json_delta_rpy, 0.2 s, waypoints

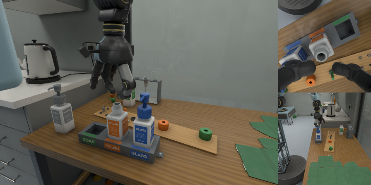R 498 20 189, 3 4 -100, 50 86 5, 28, tips 0 -28 158, 30 113 166, 0 23 160, -30 114 165. Base. Camera 130 -193 339, 89 33 -32, 35 -94 0

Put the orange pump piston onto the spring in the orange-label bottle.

{"arm": {"position": {"x": 46.7, "y": 15.2, "z": -23.2}, "rotation": {"roll": -0.4, "pitch": 0.7, "yaw": -1.3}, "grip": 0.17, "thumb": {"thumb_x": 0.0, "thumb_y": 2.1, "thumb_z": -0.1}, "index": {"index_x": 0.0, "index_y": 10.5, "index_z": -7.5}, "middle": {"middle_x": 0.0, "middle_y": 0.8, "middle_z": -0.2}, "ring": {"ring_x": 0.0, "ring_y": 9.2, "ring_z": -7.1}}, "base": {"forward": 0.1, "left": 0.0, "turn_left": 0.0}}
